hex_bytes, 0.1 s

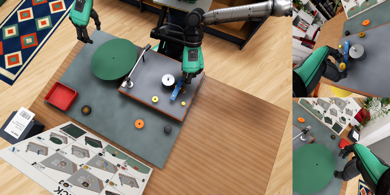R -240 538 436, 0 100 0, -47 0 -88, 50, tips 15 14 124, 24 79 125, 6 79 125, -10 40 66, -22 39 60. L 115 642 302, -1 100 1, -2 -1 100, 33, tips 15 -23 124, 23 -71 125, 7 -71 126, -10 -40 66, -22 -40 59. Base. Camera 1588, -6 95 30, 100 6 0

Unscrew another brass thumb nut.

8008008008008008007AE8008008008008008008008008008008008008008008007FD80280F8007FDA7BA68800800800800800800800800800800800800800800800800800800
